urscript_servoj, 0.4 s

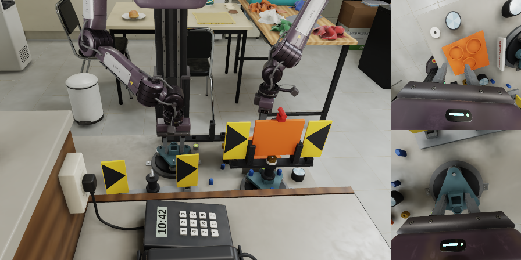R joints 10 9 -48 77 -46 -71 -88, 335 3 65, 0 0 -100, 0 -100 0, 44. L joints 36 77 -93 110 -37 -27 -1, 243 341 111, 0 0 -100, 94 -35 0, 42. Torso joints 931. Base. Camera 1193 -2 764, -81 7 -58, 7 100 3
servoj([0.1776, 0.1575, -0.8441, 1.3398, -0.8036, -1.2435, -1.5322]) # right
rq_move(152) # right
servoj([0.6203, 1.3372, -1.6290, 1.9205, -0.6406, -0.4772, -0.0137]) # left
rq_move(156) # left
set_torso([0.931])
set_base([0.000, 0.000, 0.0000])

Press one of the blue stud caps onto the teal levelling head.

servoj([0.0518, 0.1871, -0.6719, 1.5631, -0.8996, -1.3746, -1.4240]) # right
servoj([0.6457, 1.1711, -1.5666, 1.8601, -0.7755, -0.5379, 0.2486]) # left
rq_move(184) # left
set_base([0.000, 0.000, -0.0002])
